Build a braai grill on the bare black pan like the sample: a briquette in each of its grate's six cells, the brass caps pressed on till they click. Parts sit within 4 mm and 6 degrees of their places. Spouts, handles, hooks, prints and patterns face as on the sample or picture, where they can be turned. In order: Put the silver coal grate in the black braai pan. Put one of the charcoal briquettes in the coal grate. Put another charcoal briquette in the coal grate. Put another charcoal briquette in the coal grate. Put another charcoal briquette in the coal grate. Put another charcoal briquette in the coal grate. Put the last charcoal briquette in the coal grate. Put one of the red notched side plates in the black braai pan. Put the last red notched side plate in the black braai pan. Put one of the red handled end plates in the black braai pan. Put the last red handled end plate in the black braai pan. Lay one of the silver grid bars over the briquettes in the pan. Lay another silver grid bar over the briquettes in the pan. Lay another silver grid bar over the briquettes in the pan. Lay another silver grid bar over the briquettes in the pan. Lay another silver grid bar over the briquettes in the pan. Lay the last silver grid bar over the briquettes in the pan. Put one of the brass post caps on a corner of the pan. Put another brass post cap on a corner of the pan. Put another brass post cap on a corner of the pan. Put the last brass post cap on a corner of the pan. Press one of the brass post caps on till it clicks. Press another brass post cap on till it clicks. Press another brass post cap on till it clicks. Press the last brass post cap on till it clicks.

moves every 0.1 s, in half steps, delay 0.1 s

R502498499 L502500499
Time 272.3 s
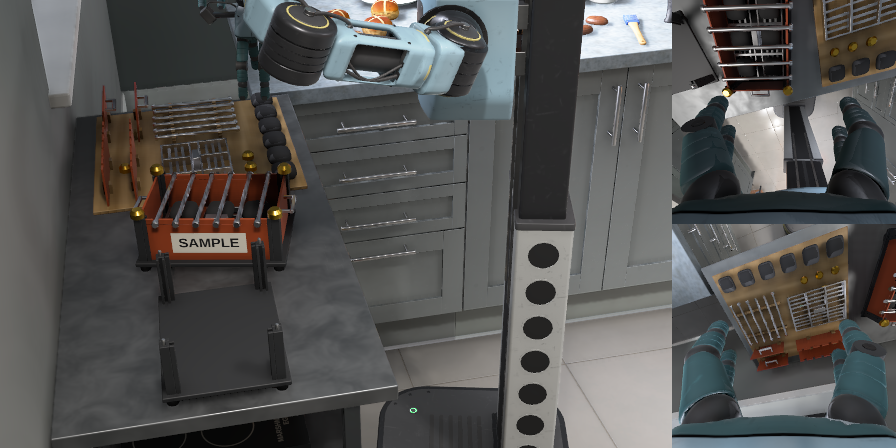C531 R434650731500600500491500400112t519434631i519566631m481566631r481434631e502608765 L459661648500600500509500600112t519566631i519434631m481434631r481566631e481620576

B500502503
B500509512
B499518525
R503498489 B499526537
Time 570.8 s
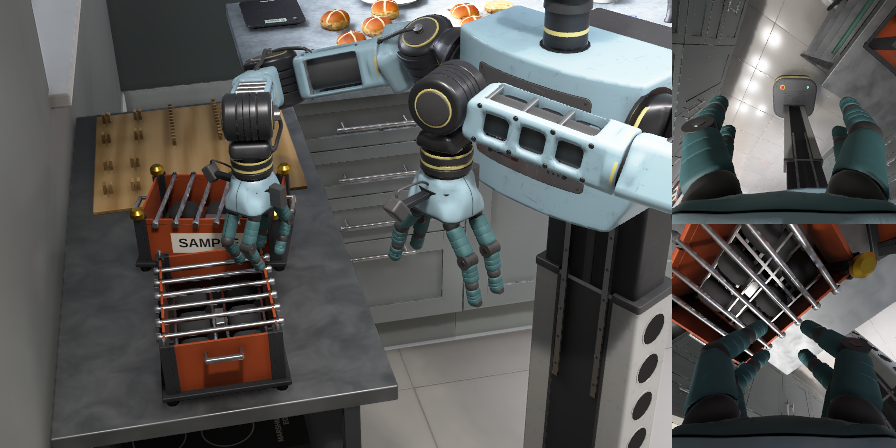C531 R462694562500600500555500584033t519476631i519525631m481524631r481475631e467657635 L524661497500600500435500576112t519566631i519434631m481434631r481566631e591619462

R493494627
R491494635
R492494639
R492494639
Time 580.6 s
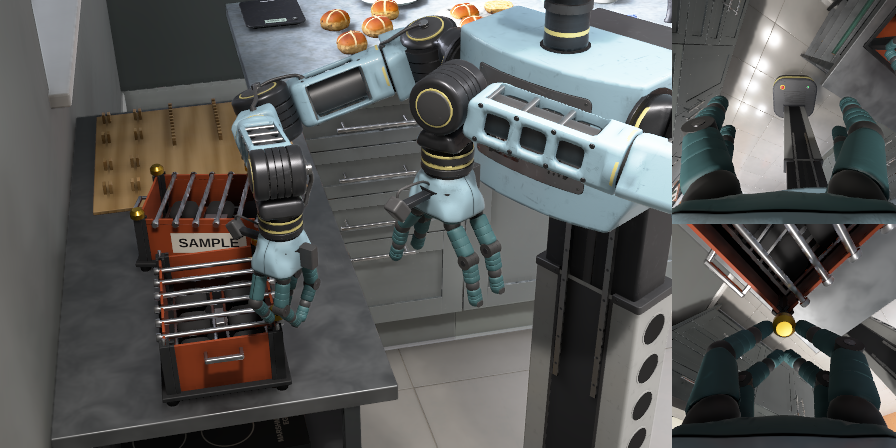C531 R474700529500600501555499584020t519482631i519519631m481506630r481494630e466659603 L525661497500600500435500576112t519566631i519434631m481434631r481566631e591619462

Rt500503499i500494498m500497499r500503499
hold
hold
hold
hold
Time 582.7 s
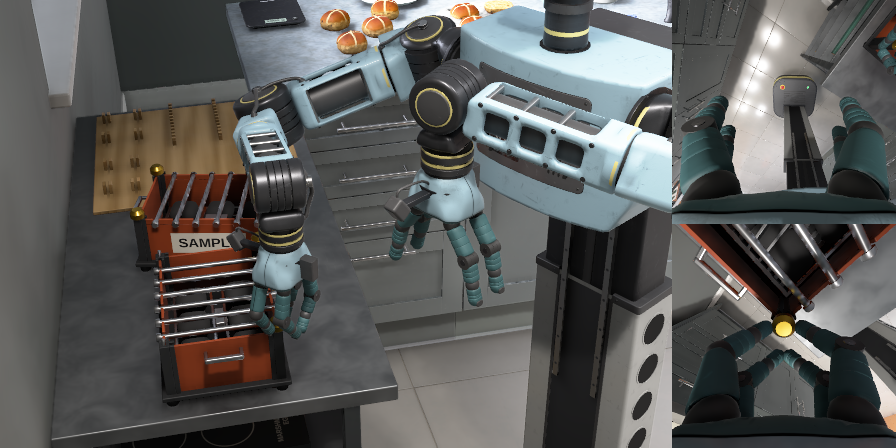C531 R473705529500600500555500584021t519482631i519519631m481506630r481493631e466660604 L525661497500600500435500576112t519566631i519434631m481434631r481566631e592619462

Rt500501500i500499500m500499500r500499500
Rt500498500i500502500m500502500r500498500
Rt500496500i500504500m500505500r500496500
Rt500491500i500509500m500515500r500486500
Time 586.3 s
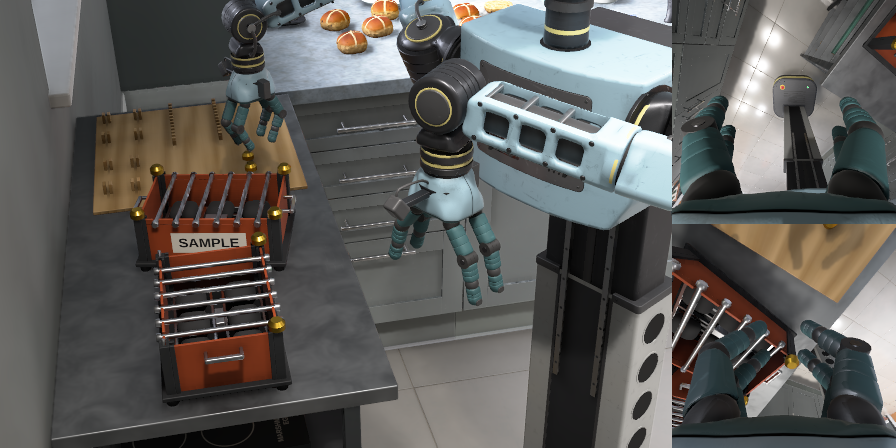C531 R452698666500600499578500563034t519475631i519525631m481524631r481476631e524622682 L524661497500600500435500576112t519566631i519434631m481434631r481566631e591619462

R485576620503510501500e473534505
R485576616503510501500e468536503
R487574606503508501500e462538501
R490564586503506501500
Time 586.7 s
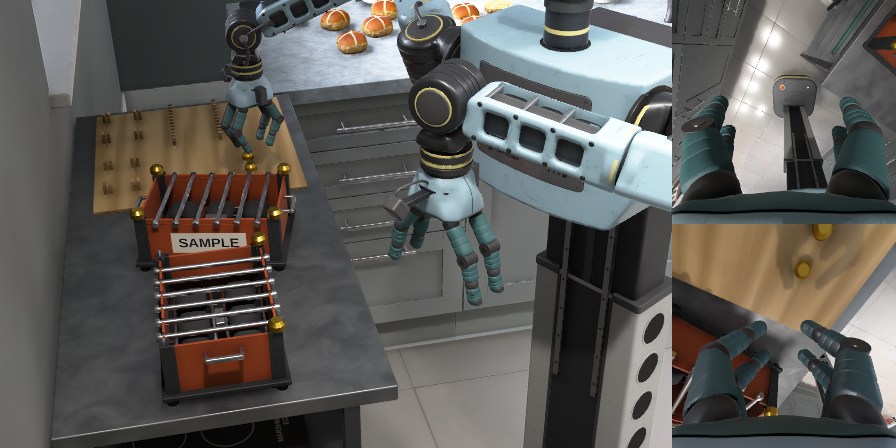C531 R450711687500600499581500558034t519475631i519525631m481524631r481476631e519627682 L524661497500600500435500576112t519566631i519434631m481434631r481566631e591619462

R493554557
R496538531
R497522513
hold
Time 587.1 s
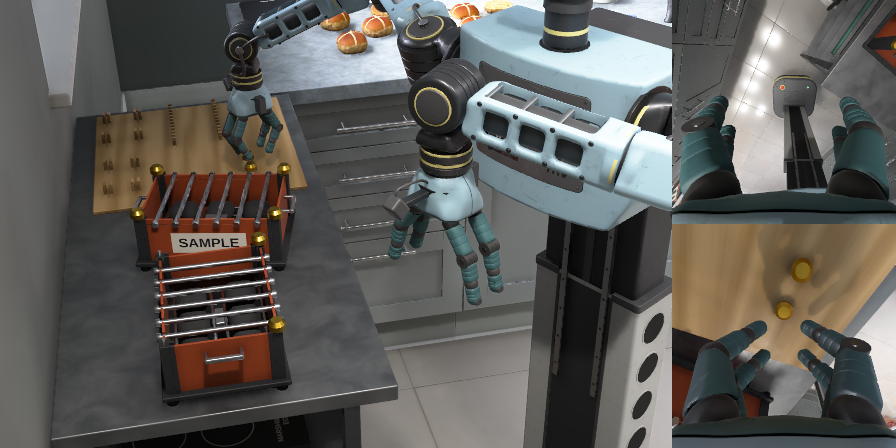C531 R448720696500600499583500556034t519475631i519525631m481524631r481476631e515631682 L524661497500600500435500576112t519566631i519434631m481434631r481566631e591620462

hold
hold
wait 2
R503498496
hold
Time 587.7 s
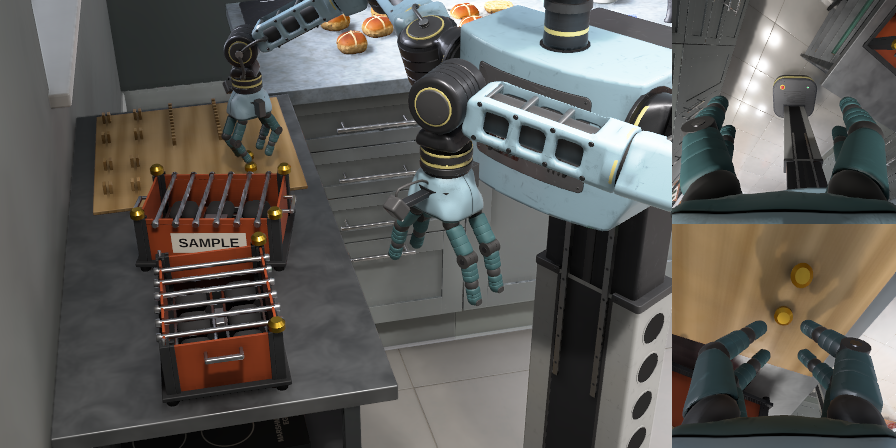C531 R448720697500600500582500557034t519475631i519525631m481524631r481476631e515631682 L524661497500600500435500576112t519566631i519434631m481434631r481566631e591620462

hold
hold
hold
R504510498
R504522498
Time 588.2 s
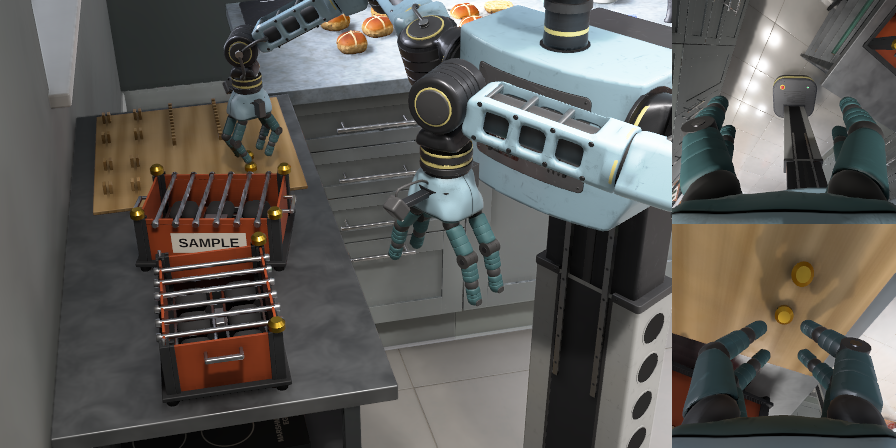C531 R448720696500600500582500557034t519475631i519525631m481524631r481476631e515631682 L524661497500600500435500576112t519566631i519434631m481434631r481566631e591620462

R504534498
R504540498
R502538499
R504530498
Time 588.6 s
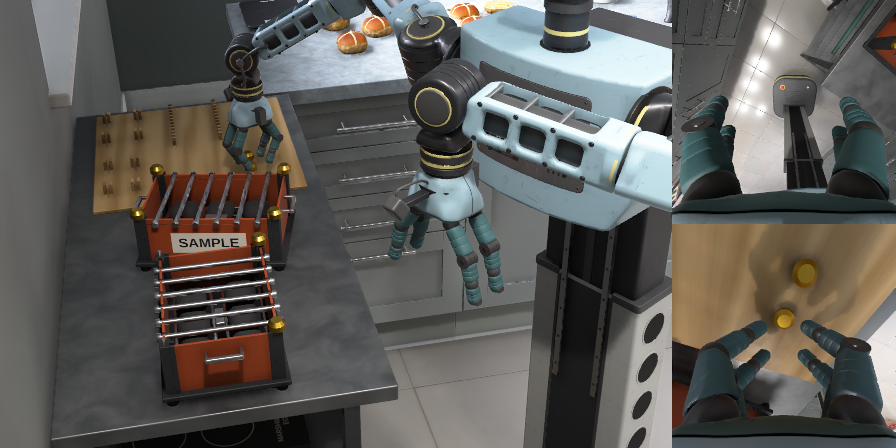C531 R448725696500600500583500556034t519475631i519525631m481524631r481476631e513633682 L524661497500600500435500576112t519566631i519434631m481434631r481566631e591620462

R503518501
R504508500
hold
hold
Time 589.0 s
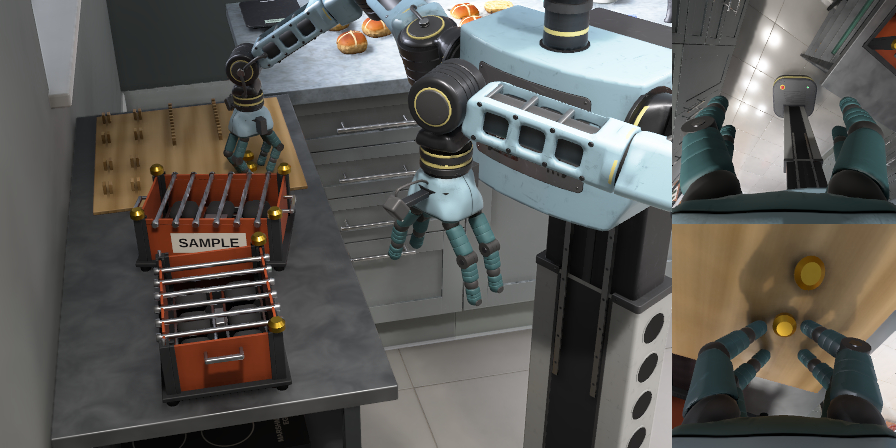C531 R448730696500600500582500557034t519475631i519525631m481524631r481476631e512634681 L524661497500600500435500576112t519566631i519434631m481434631r481566631e591620462

Rt500505500i500494500m500496500r500505500
hold
Rt500505500
Rt500505500i500494499m500496500r500505500
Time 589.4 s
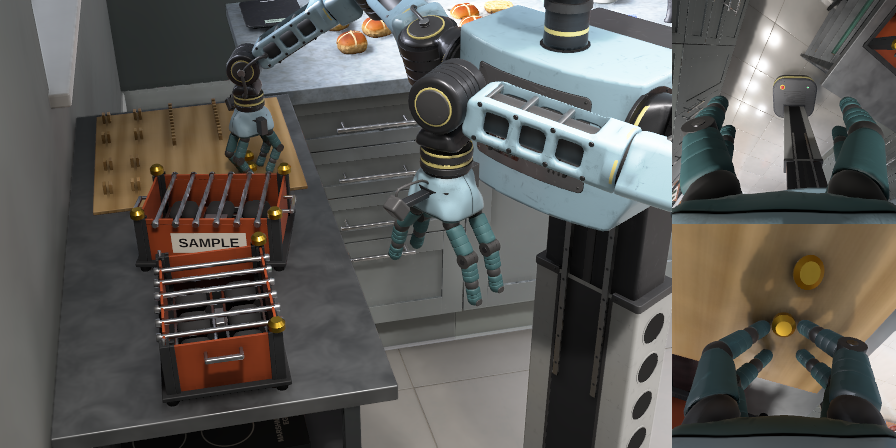C531 R448730696500600500582500557024t519480631i519520631m481521631r481480631e512634681 L524661497500600500435500576112t519566631i519434631m481434631r481566631e591620462

Rt500505500i500494499m500496500r500505500
Rt500499500i500499500
Rt500499500m500496500r500505500
Rm500496501
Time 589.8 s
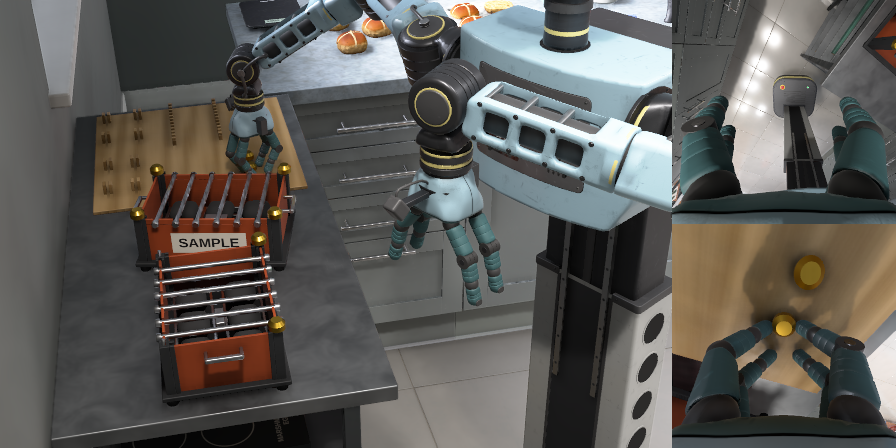C531 R448730696500600500582500557022t519481631i519519631m481517631r481484631e512634681 L524661497500600500435500576112t519566631i519434631m481434631r481566631e591620462

Rr500504501
Rm500496500r500505500
Rm500495500r500505500
R502500499m500494500r500506500
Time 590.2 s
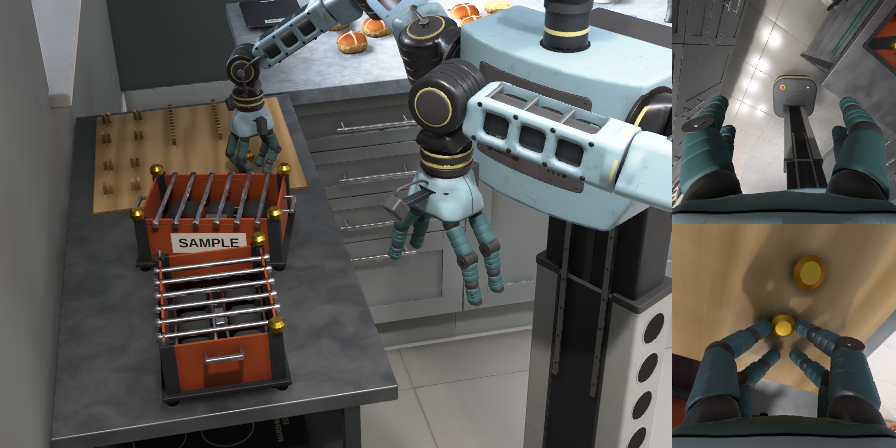C531 R448730696500600500582500557023t519480631i519519631m481512631r481490631e512634681 L524661497500600500435500576112t519566631i519434631m481434631r481566631e591620462

Rm500495500r500505500
Rm500495500r500505500
Rt500502499i500497499m500498499r500501499
Rt500505498i500492497m500494497r500505497
R502496499t500506498i500490497m500492496r500508496
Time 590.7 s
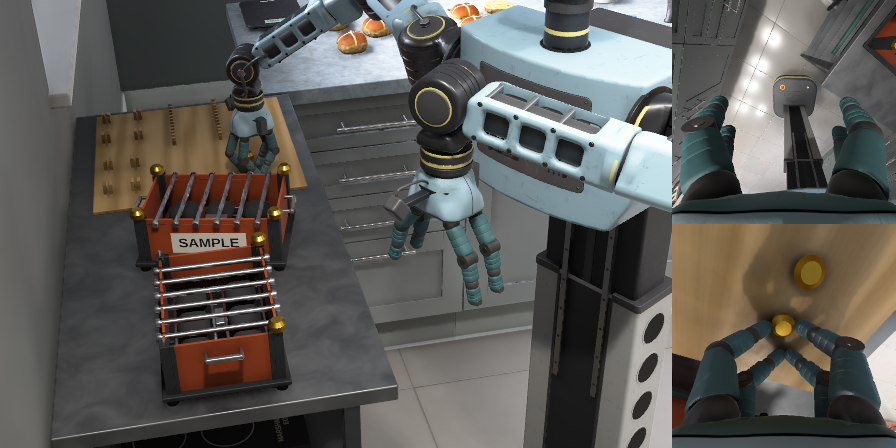C531 R448730696500600500582500557023t519480631i519519631m481508631r481494631e511634681 L524661497500600500435500576112t519566631i519434631m481434631r481566631e591620462

R503480496
R502460490t500503499i500494498m500496498r500504498e515488503
R501438466i500496499m500497499e525482505
R498424438
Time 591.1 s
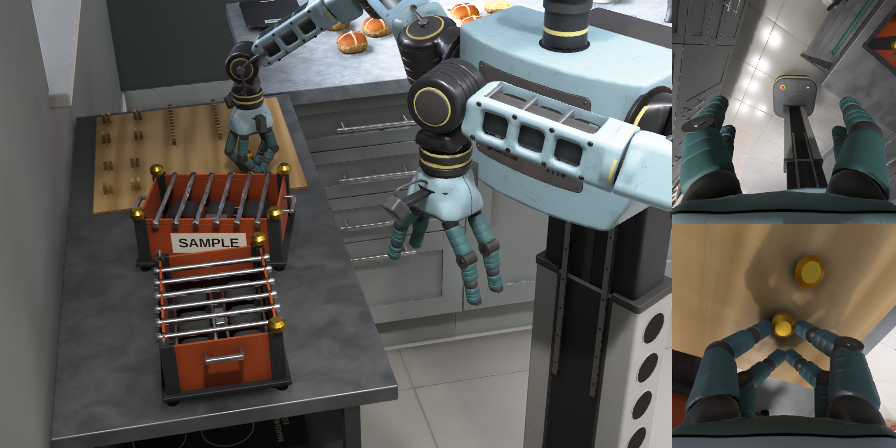C531 R448727695500600500583500557020t519481631i519518631m481507630r481495630e513633682 L524661497500600500435500576112t519566631i519434631m481434631r481566631e591620462

R495414415
R496408403
R494404395i500494498m500496498
R493404394i500493498m500495498r500505498
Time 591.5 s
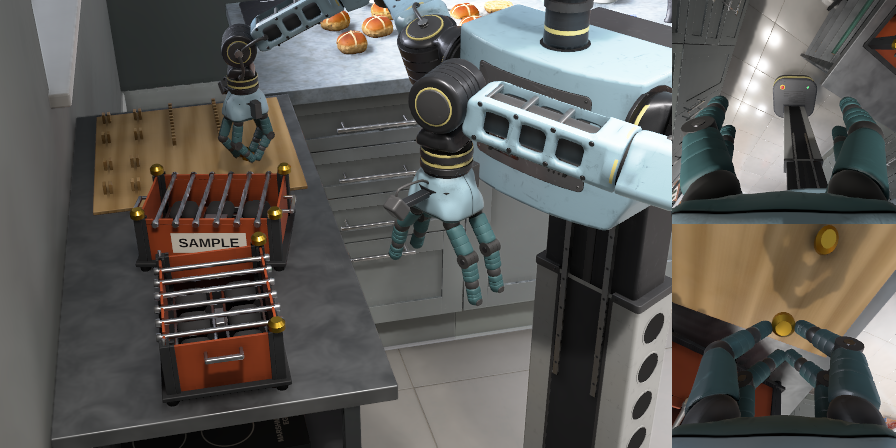C531 R447714683500600500582500557021t519481630i519518631m481507631r481494630e517628682 L524661497500600500435500576112t519566631i519434631m481434631r481566631e591619462

R494406391t500504499i500492497m500494497r500506497e500482496
R494410386t500505499i500491497m500493497r500507497e491490496
R493420380e479498495
R492430374i500492498
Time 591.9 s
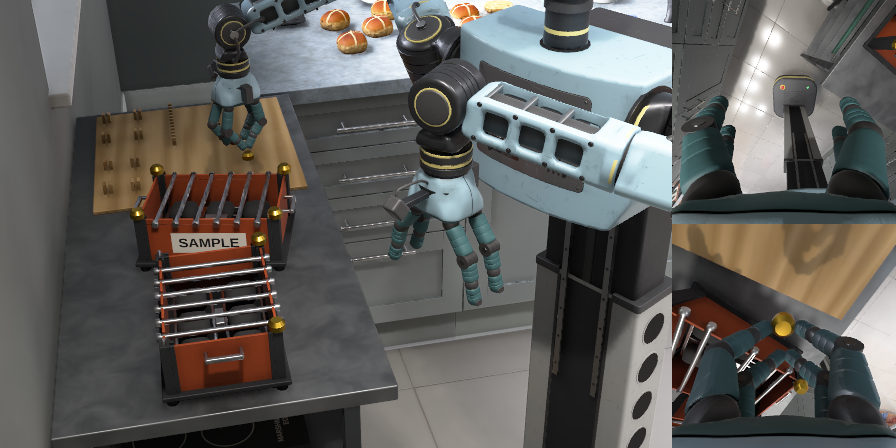C531 R445697663500600501582500557020t519481631i519518631m481507630r481495630e517623681 L524661497500600500435500576112t519566631i519434631m481434631r481566631e591619462

R491448368
R490462361
R491480359
R490494357498502501500
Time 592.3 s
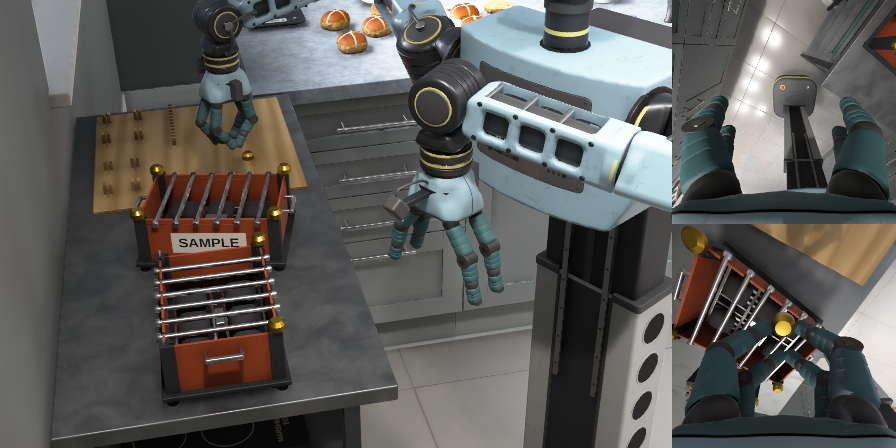C531 R443688641500600501582499557020t519481631i519518631m481507630r481495630e507625678 L524661497500600500435500576112t519566631i519434631m481434631r481566631e591619462

R492504356
R492508356
R492510356
R490512357t500504499i500493498m500495498r500505498
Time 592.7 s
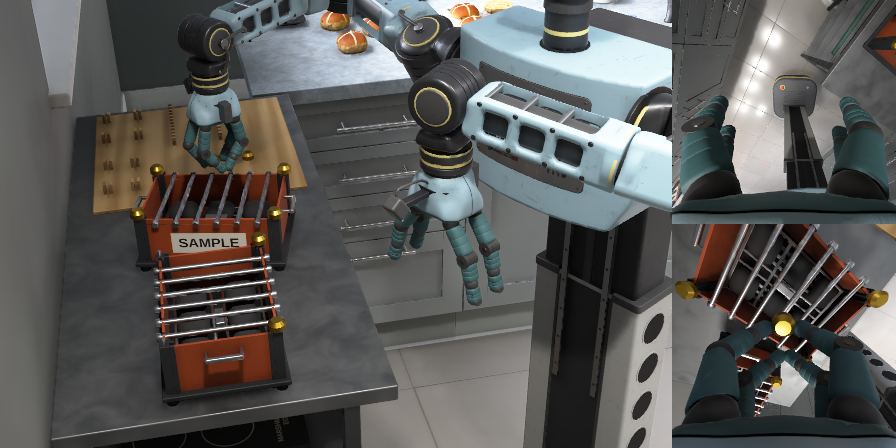C531 R441689617500600501583499556020t519481631i519518631m481507630r481495630e491632671 L524661497500600500435500576112t519566631i519434631m481434631r481566631e591619462

R491512359m500494497r500506497
R491512359t500505498i500492497
R492510358e418564396
R492510356
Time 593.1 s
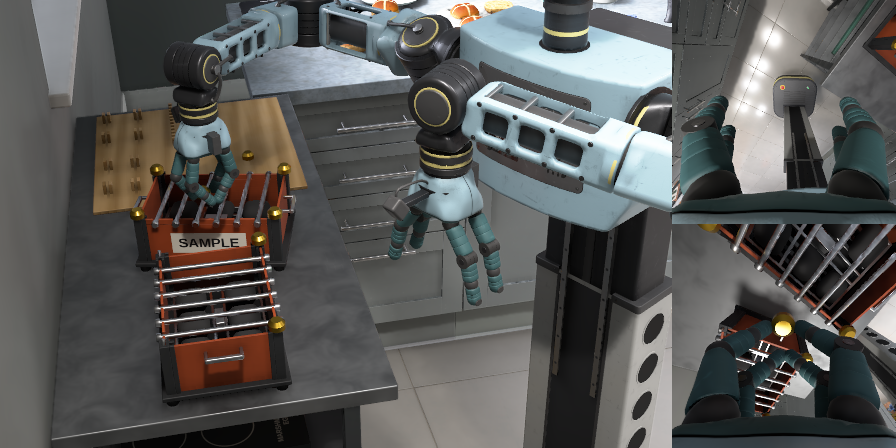C531 R439691597501600501583499556020t519481631i519518631m481507630r481495630e479642661 L524661497500600500435500576112t519566631i519434631m481434631r481566631e591619462

R492510356
R492510356
R492512356
R492510358
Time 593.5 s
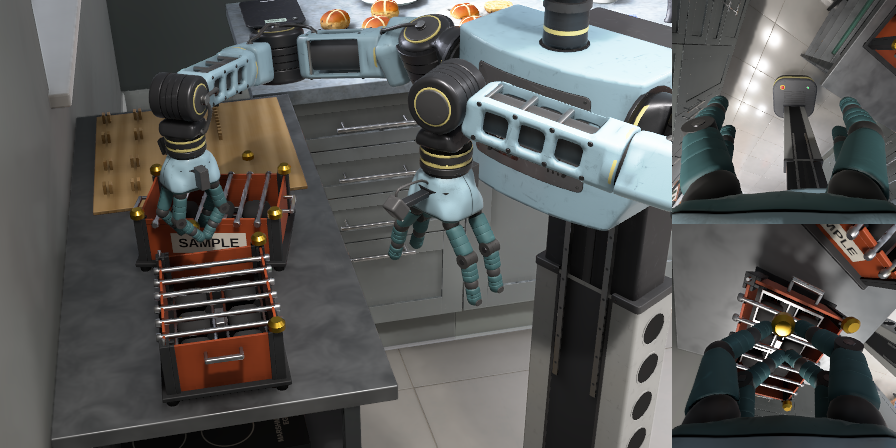C531 R437693570501600501583499556020t519481630i519518631m481507630r481495630e466652636 L524661497500600500435500576112t519566631i519434631m481434631r481566631e591619462

R491512359
R491512359
R491512359
R490510361
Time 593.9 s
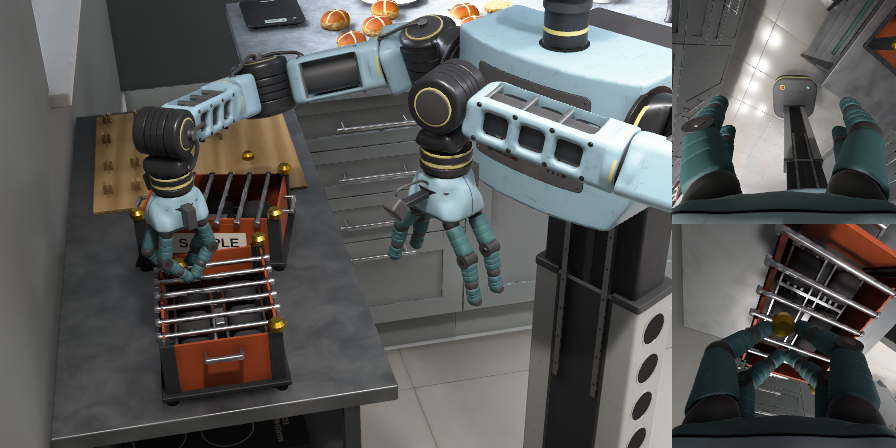C531 R435695549501600501583499556020t519481630i519518631m481507630r481495630e464654618 L524661497500600500435500576112t519566631i519434631m481434631r481566631e591619462

R491510372
R492512387
R495518420
R496522453
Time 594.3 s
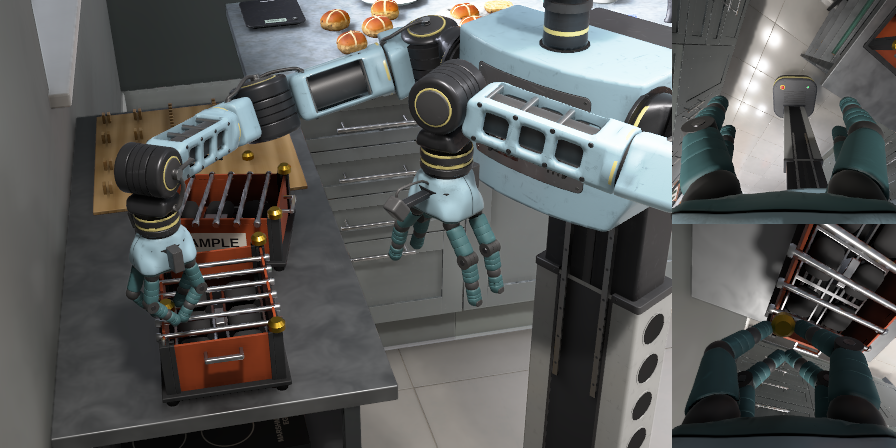C531 R433697527501600501583498556020t519481630i519518631m481507630r481495630e467652595 L524661497500600500435500576112t519566631i519434631m481434631r481566631e592619462

R496518479
hold
Rt500504500i500493498m500495498r500505498
Rt500502500i500495499m500497499r500503499
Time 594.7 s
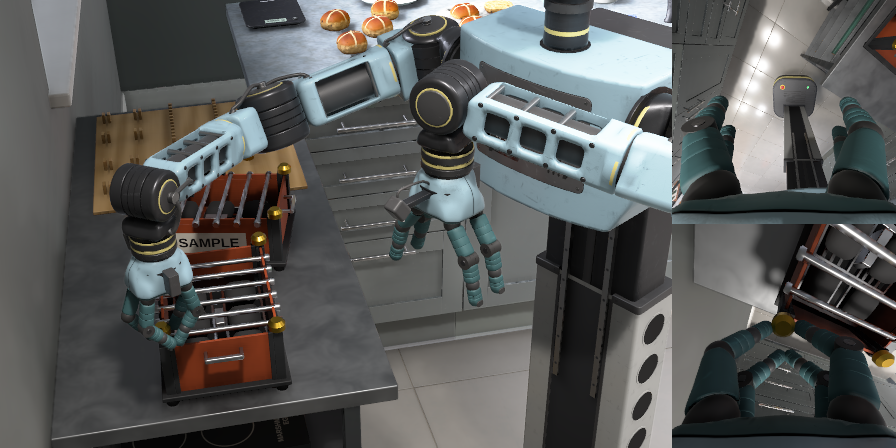C531 R433701520500600500583500556020t519481630i519518631m481507630r481495630e470652587 L525661497500600500435500576112t519566631i519434631m481434631r481566631e592619462

hold
Rt500503499
hold
hold
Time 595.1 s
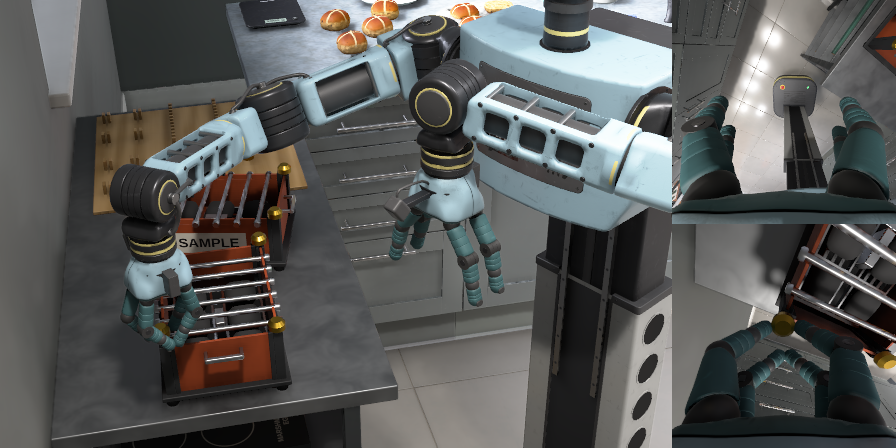C531 R433701520500600500583500556021t519481631i519518631m481507630r481494630e469652587 L525661497500600500435500576112t519566631i519434631m481434631r481566631e592619462

hold
hold
R503498505
hold
hold
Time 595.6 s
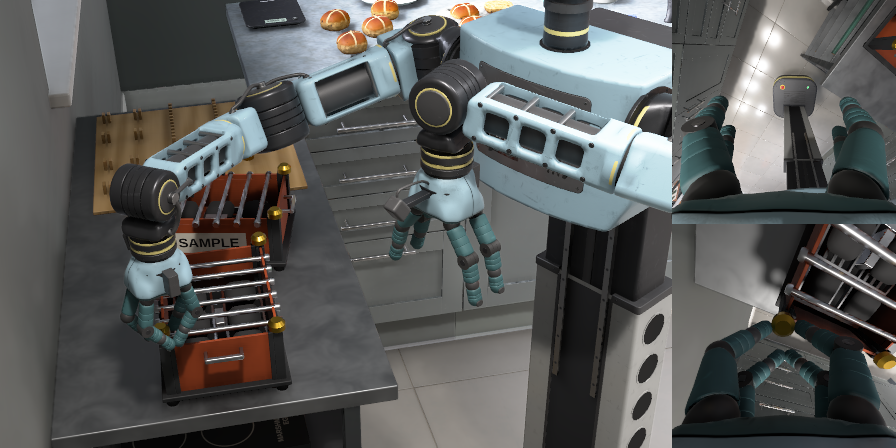C531 R433701520500600500583500556021t519481631i519518631m481507630r481494630e469652588 L525661497500600500435500576112t519566631i519434631m481434631r481566631e592619462

hold
hold
R504504503
R505510504
R505514504
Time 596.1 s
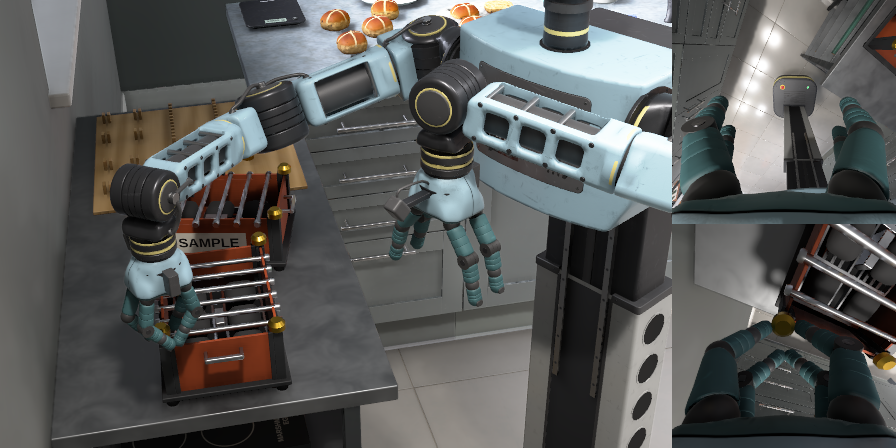C531 R433702521500600500583500556021t519481631i519518631m481507630r481494630e469652588 L525661497500600500435500576112t519566631i519434631m481434631r481566631e592619462

R504514503
R503512501
R503512501
hold
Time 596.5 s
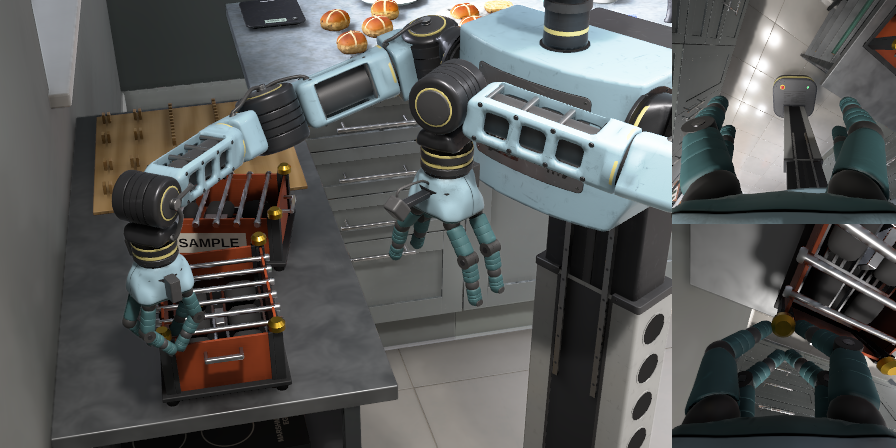C531 R433704521500600500583500556020t519481631i519517631m481507630r481494630e469653588 L525661497500600500435500576112t519566631i519434631m481434631r481566631e592619462

hold
hold
R501496502i500495498m500496498r500504498
R504488503t500503500i500494498m500495498r500505498
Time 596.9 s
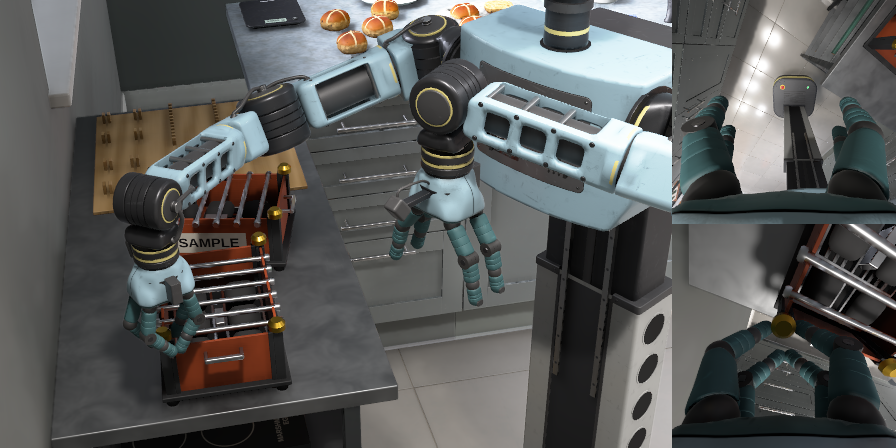C531 R433704521500600500583500556019t519482631i519517631m481507630r481494630e469653588 L525661497500600500435500576112t519566631i519434631m481434631r481566631e592619462

R504480503t500504499i500493497m500494497r500506497
R504478503
R504482503t500505498m500493497r500507497
Ri500493498
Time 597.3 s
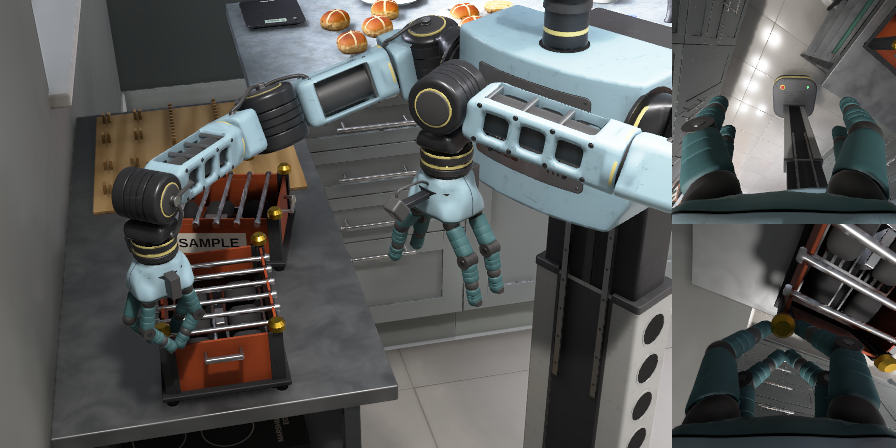C531 R433702521500600500583500556019t519481631i519517630m481507630r481495630e469653589 L524661497500600500435500576112t519566631i519434631m481434631r481566631e592619462

hold
R501498502i500492498
R501498502
hold
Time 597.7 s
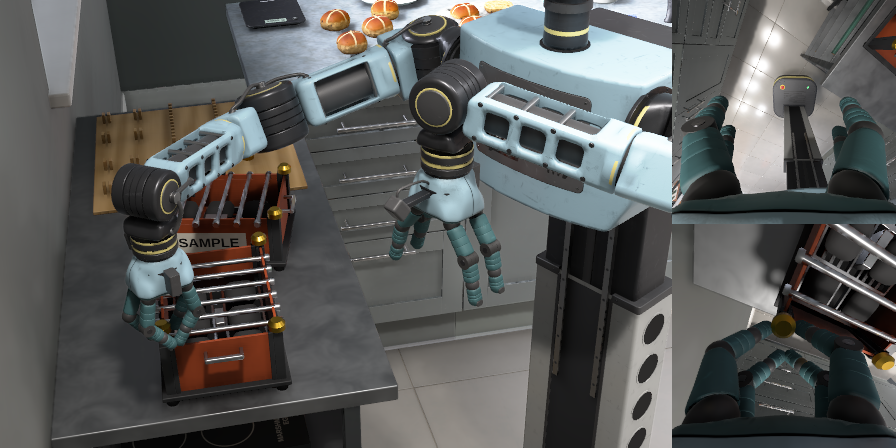C531 R433701521500600500583500556019t519482630i519517631m481507630r481495630e469652588 L525661497500600500435500576112t519566631i519434631m481434631r481566631e592619462

hold
R503502501
R503508501
R502512499
R502512499
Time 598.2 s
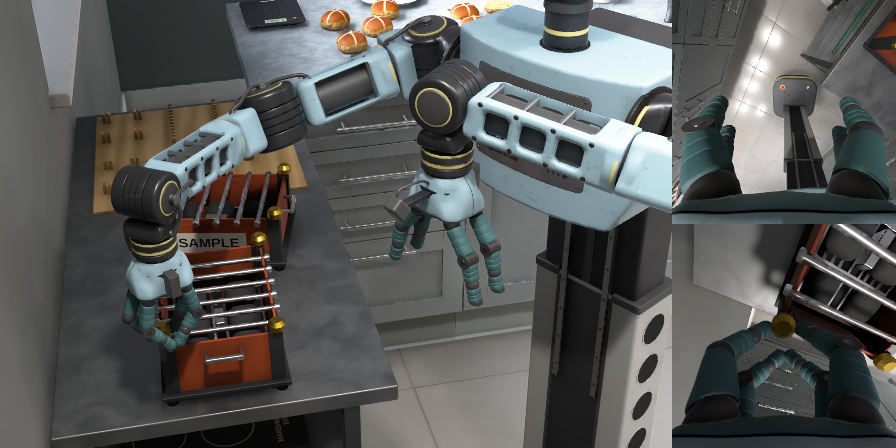C531 R433702520500600500583500556019t519482630i519517631m481507630r481495630e469652588 L525661497500600500435500576112t519566631i519434631m481434631r481566631e592619462

R503512501
R504512503
R502510504
R502510504
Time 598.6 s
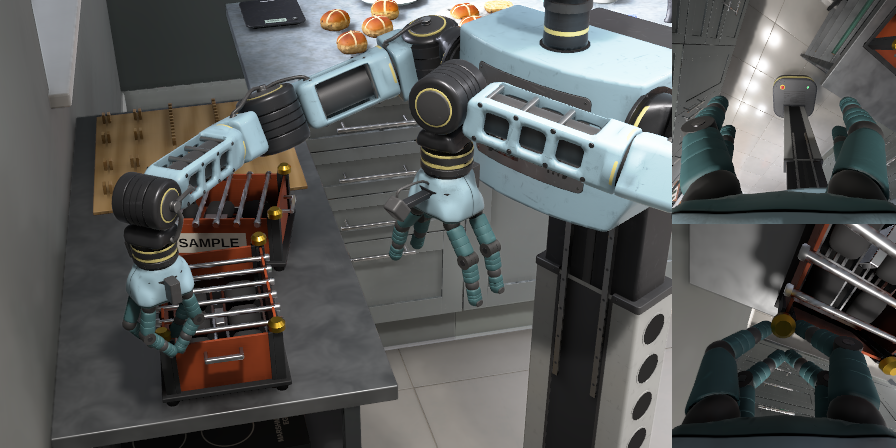C531 R433704520500600500583500556019t519482630i519517631m481507630r481495630e470653588 L525661497500600500435500576112t519566631i519434631m481434631r481566631e592619462

hold
hold
hold
hold
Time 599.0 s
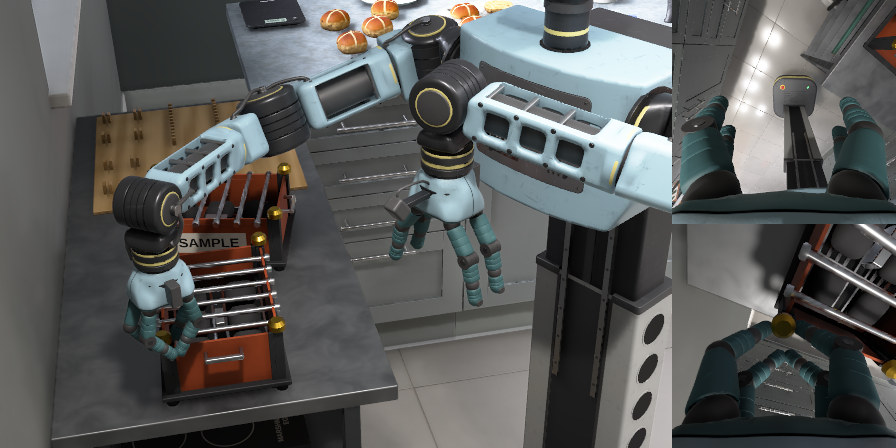C531 R433705520500600500583500556019t519482630i519517631m481507630r481495630e470654588 L525661497500600500435500576112t519566631i519434631m481434631r481566631e592619462

Rt500503499i500494498m500495498r500505498
Rt500501499i500498499m500498499r500502499
Rt500499500i500501500m500501500r500499500
Rt500497500i500503500m500503500r500497500
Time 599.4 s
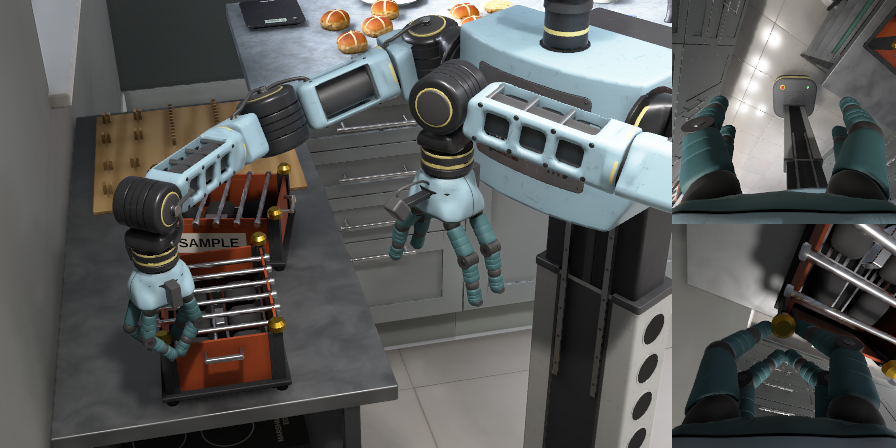C531 R433705520500600500583500556021t519481630i519518631m481508630r481494630e470654588 L525661497500600500435500576112t519566631i519434631m481434631r481566631e592619462

Rt500495500i500505500m500505500r500495500
Rt500491500i500509500m500515500r500483500
Rt500494501i500506500
Rt500499501i500503500m500511501
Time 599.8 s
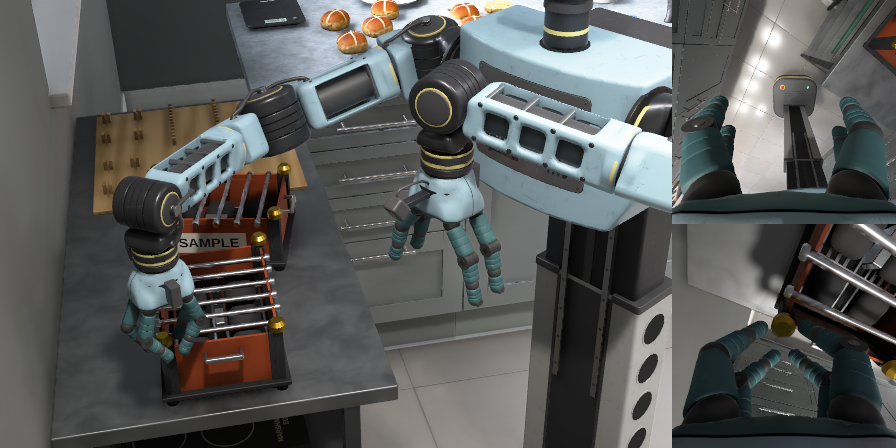C531 R433705520500600500583500556035t519473631i519525631m481519631r481482631e470654588 L525661497500600500435500576112t519566631i519434631m481434631r481566631e592619462

R503496501r500494500
R502480504i500499500
R503464510m500502500
R505456531
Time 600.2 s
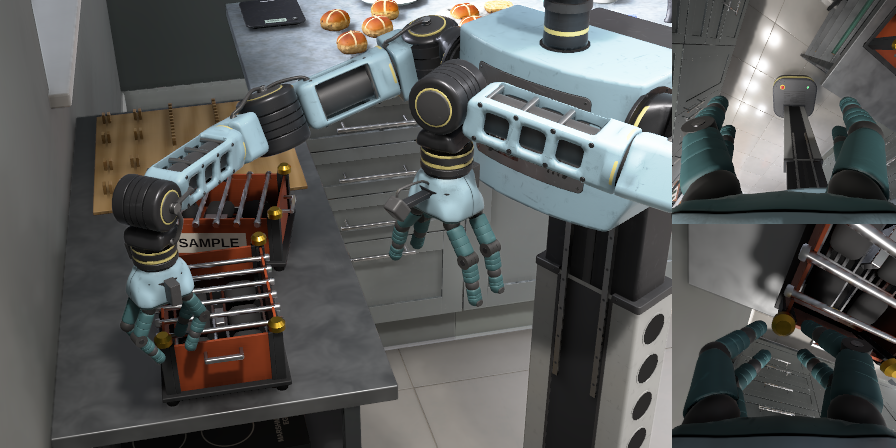C531 R433704520500600500583500556034t519475631i519525631m481523631r481477631e470653588 L525661497500600500435500576112t519566631i519434631m481434631r481566631e592619462

R507458557
R509464592
R509470619
R511472636
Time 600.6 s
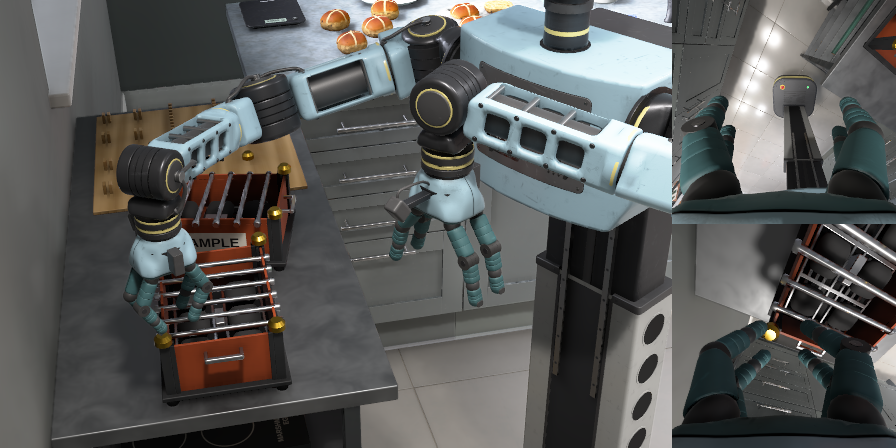C531 R434697533499600500583501556033t519475631i519525631m481525631r481476631e465653603 L525661497500600500435500576112t519566631i519434631m481434631r481566631e592619462

R512472642r500499501
R513474644
R513478644
R513480644
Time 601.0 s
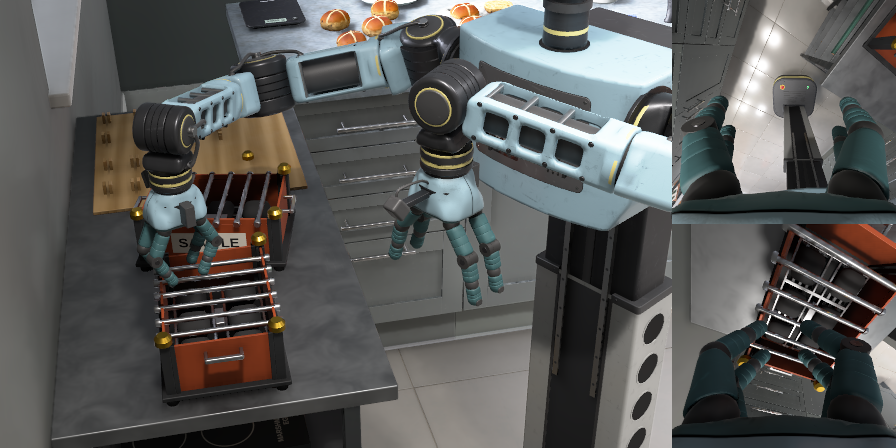C531 R435693553499600499583501556033t519475631i519525631m481525631r481476631e464653620 L524661497500600500435500576112t519566631i519434631m481434631r481566631e592619462

R513484644
R513488644
R513490644
R513492644
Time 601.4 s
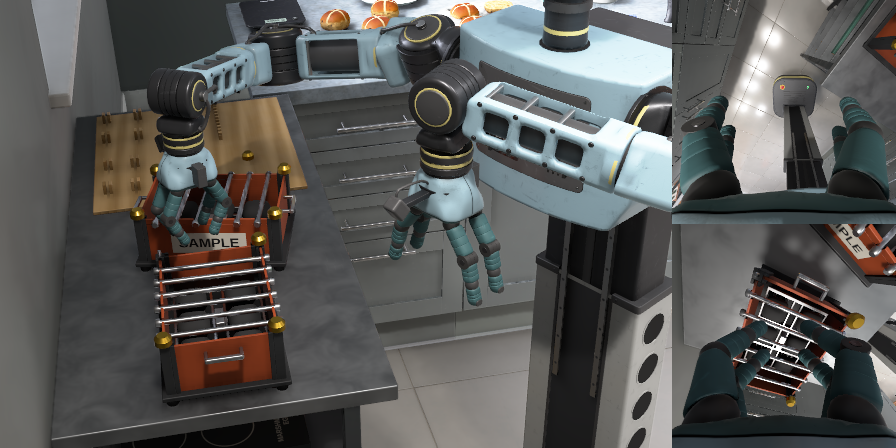C531 R437690580499600499583501556033t519475631i519525631m481525631r481475632e471648648 L524661497500600500435500576112t519566631i519434631m481434631r481566631e592619462

R513494644
R515496643
R515498643
R515498643
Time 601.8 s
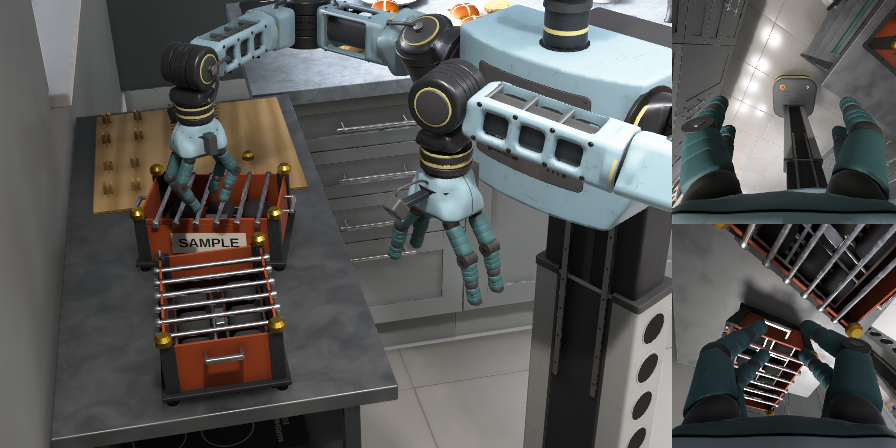C531 R438690601500600499583501556033t519475631i519525631m481525631r481475632e480640662 L524661497500600500435500576112t519566631i519434631m481434631r481566631e591619462

R515498643e594442564
R512498642
R514498641
R514498641
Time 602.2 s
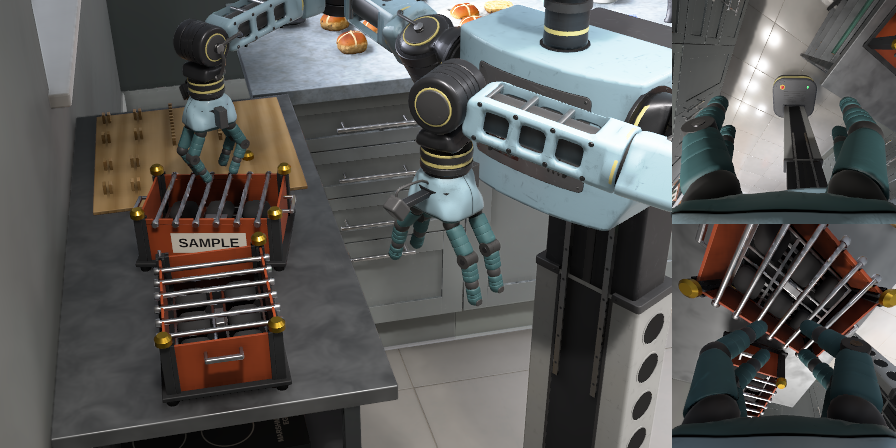C531 R440690627500600499583501556033t519475631i519525631m481525631r481475632e500628676 L524661497500600500435500576112t519566631i519434631m481434631r481566631e591619462

R514500641
R514504641
R514512641
R513522639e547494512
